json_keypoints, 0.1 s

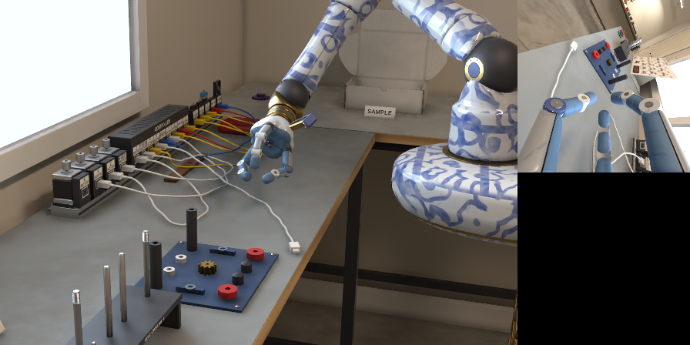R 470 177 92, 4 92 -39, 87 16 46, 26, tips 0 -21 146, 18 10 146, -18 11 146. Base. Camera 111 1491 527, 25 -92 -31, -96 -27 2
{"arm": {"points": [465.8, 66.0, 137.9, 450.2, 173.0, 81.1, 490.0, 180.3, 102.2], "thumb": [0.0, -20.9, 146.4], "index": [17.9, 10.4, 146.2], "middle": [-17.8, 10.8, 146.3]}, "base": [0.0, 0.0, 0.000]}

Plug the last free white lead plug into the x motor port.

{"arm": {"points": [459.5, 84.2, 136.2, 434.8, 187.4, 75.6, 473.7, 198.9, 96.4], "thumb": [0.0, -21.3, 146.4], "index": [17.4, 10.0, 146.0], "middle": [-18.2, 11.6, 146.4]}}
